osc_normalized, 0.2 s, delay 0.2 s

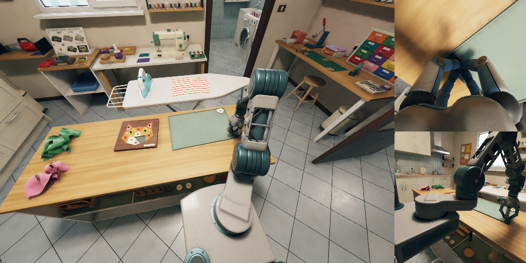R 519 -224 33, 0 0 -100, 99 15 0, 7, tips 0 -13 157, 13 0 157, 0 13 157, -13 0 157. Base. Camera 14 147 751, 61 -13 -78, -21 -98 0

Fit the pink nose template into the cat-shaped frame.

[0.000, 0.000, 0.024, 0.000, 0.000, 0.000, 1.00, 0.000, 0.000, 0.000, 0.000, 0.000, 0.000, 0.000, 0.000, 0.000, 0.000, 0.000, 0.000, 0.000, 0.000, 0.000]
